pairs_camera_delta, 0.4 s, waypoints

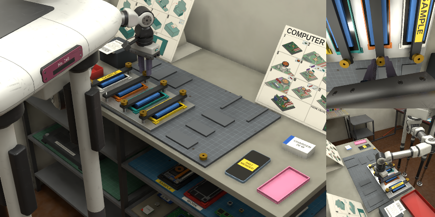R -68 -144 2086, 2 84 54, -79 -32 52, 23. Base. Camera 1929, -2 -84 -54

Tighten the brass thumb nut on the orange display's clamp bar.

position x=+1 y=-1 z=+1 rotation rx=+0.2 ry=+11.1 rz=+7.1 grip=+15 | base forward=+0 left=+0 turn_left=+0.0
